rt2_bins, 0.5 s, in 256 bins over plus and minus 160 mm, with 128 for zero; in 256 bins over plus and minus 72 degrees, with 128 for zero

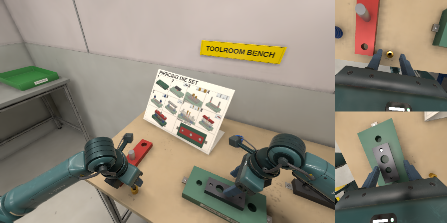R 411 -123 935, 12 31 -94, 93 -38 0, 66. L 361 193 922, 31 -10 -95, -30 -95 1, 47. Base. Camera 116 20 1388, 80 18 -57, 22 -98 0

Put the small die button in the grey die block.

0 185 61 122 131 127 55 102 128 128 128 128 128 128 145 128 128 128
